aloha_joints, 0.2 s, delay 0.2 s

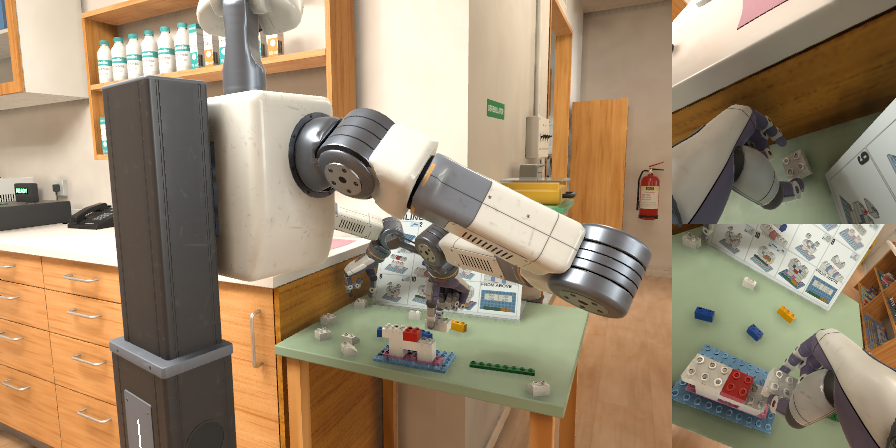R joints 39 56 -69 132 25 -66 70, 419 -135 97, -3 17 -99, 98 18 0, 14, tips 15 26 124, 16 66 125, 7 45 63, -10 42 56, -22 42 51. L joints 72 17 -96 54 59 -101 159, 630 241 44, 16 7 -99, 40 -91 0, 29, tips 15 -17 124, 15 -77 125, 6 -43 74, -10 -40 66, -22 -39 60. Torso joints 688. Base. Camera -473 -663 447, 74 66 -14, 67 -74 -3
[1.252, 0.290, -1.682, 0.941, 1.025, -1.757, 2.769, 0.30, 0.015, -0.017, 0.124, 0.015, -0.077, 0.125, 0.006, -0.043, 0.074, -0.010, -0.040, 0.066, -0.022, -0.039, 0.060, 0.680, 0.984, -1.208, 2.312, 0.433, -1.148, 1.222, 0.15, 0.015, 0.026, 0.124, 0.016, 0.066, 0.125, 0.007, 0.045, 0.063, -0.010, 0.042, 0.056, -0.022, 0.042, 0.051, 0.688, 0.000, 0.000, 0.000]

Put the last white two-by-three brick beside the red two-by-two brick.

[1.252, 0.290, -1.682, 0.941, 1.025, -1.757, 2.769, 0.30, 0.015, -0.016, 0.124, 0.015, -0.077, 0.125, 0.006, -0.043, 0.074, -0.010, -0.040, 0.066, -0.021, -0.039, 0.060, 0.643, 0.991, -1.236, 2.299, 0.410, -1.076, 1.173, 0.00, 0.021, 0.068, 0.104, 0.023, 0.024, 0.103, 0.007, 0.044, 0.063, -0.010, 0.043, 0.056, -0.022, 0.042, 0.051, 0.688, 0.000, 0.000, 0.000]
